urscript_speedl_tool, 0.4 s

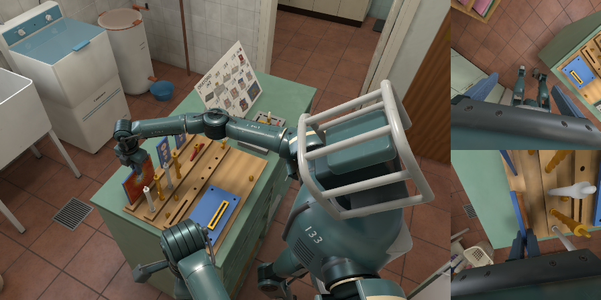R -335 953 748, 0 100 1, 89 0 -46, 8. L -73 708 243, 0 100 0, -5 0 100, 110. Base. Camera 1108, -1 75 66, 100 1 0

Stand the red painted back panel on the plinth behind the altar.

speedl(in_tool([0.020, 0.023, -0.072, 0.00, 0.00, 0.00]), a=5) # right
rq_move(255) # right
speedl(in_tool([0.000, 0.000, 0.000, 0.00, 0.00, 0.00]), a=5) # left
rq_move(0) # left
set_base([0.000, 0.000, 0.000])
